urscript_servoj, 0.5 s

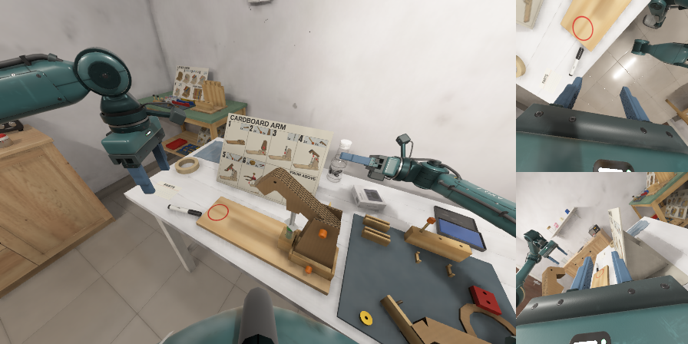R joints 52 64 -59 80 -9 53 -69, 562 -267 226, 43 90 1, 79 -37 -50, 35. L joints 111 54 -94 109 106 -98 -34, 420 232 264, 1 -1 -100, -100 -1 -1, 70. Torso joints 323. Base. Head 0 38. Camera 116 0 514, 79 0 -62, 0 -100 0
servoj([0.9127, 1.1099, -1.0316, 1.3876, -0.1612, 0.9182, -1.1995]) # right
rq_move(175) # right
servoj([1.9452, 0.9413, -1.6338, 1.9005, 1.8529, -1.7106, -0.5893]) # left
rq_move(93) # left
set_torso([0.323])
set_base([0.000, 0.000, 0.0000])
set_head([0.0005, 0.6638])

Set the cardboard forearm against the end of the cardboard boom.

servoj([0.9385, 0.9289, -1.0516, 1.1112, -0.2157, 1.0244, -1.2508]) # right
set_base([0.000, 0.000, -0.0002])
